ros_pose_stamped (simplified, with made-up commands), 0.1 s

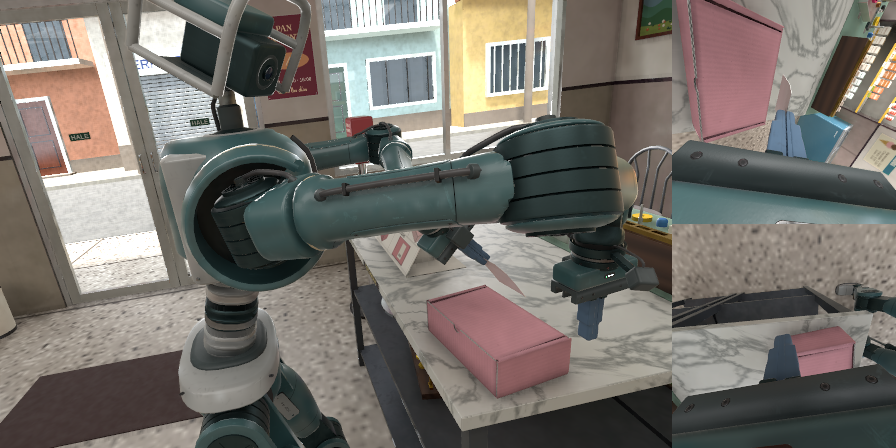R 519 -246 142, 1 2 -100, -100 -7 -1, 0. L 442 -69 215, 71 6 -70, 70 6 71, 0. Base. Camera 57 -690 530, 17 94 -30, 97 -21 -11
right_pose: {position: {x: 0.5192, y: -0.2458, z: 0.1422}, orientation: {x: -0.733, y: 0.680, z: 0.003, w: 0.012}}
right_gripper: {position: 0.0000}
left_pose: {position: {x: 0.4424, y: -0.0692, z: 0.2153}, orientation: {x: 0.626, y: 0.678, z: 0.283, w: 0.261}}
left_gripper: {position: 0.0000}
base: {forward: 0.0000, left: 0.0000, turn_left: 0.000}

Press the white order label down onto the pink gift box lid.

right_pose: {position: {x: 0.5193, y: -0.2462, z: 0.1419}, orientation: {x: -0.733, y: 0.680, z: 0.003, w: 0.011}}
right_gripper: {position: 0.0003}
left_pose: {position: {x: 0.4390, y: -0.0703, z: 0.1823}, orientation: {x: 0.627, y: 0.678, z: 0.283, w: 0.260}}
